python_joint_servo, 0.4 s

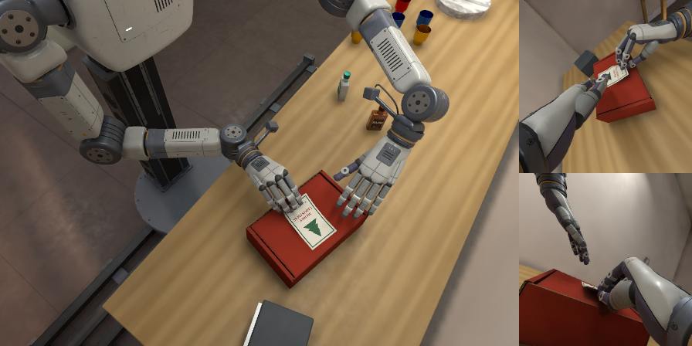R joints 1 -1 -43 87 84 55 -77, 545 -13 98, 84 -9 -54, 51 -22 83, 0, tips 15 38 124, 21 49 125, 4 53 125, -13 48 122, -28 49 109. L joints 72 25 -83 52 113 -66 -69, 637 118 124, -6 1 -100, -5 100 2, 29, tips 62 -100 76, 26 -140 101, 4 -149 107, -17 -139 103, -38 -118 92. Torso joints 739. Base. Camera 705 -334 823, -33 39 -86, 76 65 0
right.servo_j([0.023, -0.016, -0.753, 1.523, 1.472, 0.962, -1.353])
right.gripper.move(0.000)
right.move_thumb(0.015, 0.038, 0.124)
right.move_index(0.021, 0.049, 0.125)
right.move_middle(0.004, 0.053, 0.125)
right.move_ring(-0.013, 0.048, 0.122)
right.move_little(-0.028, 0.049, 0.109)
left.servo_j([1.257, 0.433, -1.457, 0.913, 1.977, -1.153, -1.210])
left.gripper.move(0.029)
left.move_thumb(0.062, -0.100, 0.076)
left.move_index(0.026, -0.140, 0.101)
left.move_middle(0.004, -0.149, 0.107)
left.move_ring(-0.017, -0.139, 0.103)
left.move_little(-0.038, -0.118, 0.092)
torso.move(0.739)
base.move(0.000, 0.000, 0.000)

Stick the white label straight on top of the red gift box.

right.servo_j([0.022, 0.001, -0.755, 1.536, 1.483, 0.937, -1.351])
right.move_thumb(0.016, 0.048, 0.120)
right.move_index(0.020, 0.042, 0.122)
right.move_middle(0.004, 0.052, 0.125)
right.move_ring(-0.012, 0.044, 0.120)
right.move_little(-0.028, 0.050, 0.109)
left.servo_j([1.226, 0.433, -1.439, 0.925, 1.982, -1.121, -1.238])
left.gripper.move(0.030)
left.move_thumb(0.056, -0.103, 0.076)
left.move_index(0.027, -0.144, 0.097)
left.move_middle(0.004, -0.153, 0.102)
left.move_ring(-0.018, -0.144, 0.097)
left.move_little(-0.040, -0.122, 0.087)
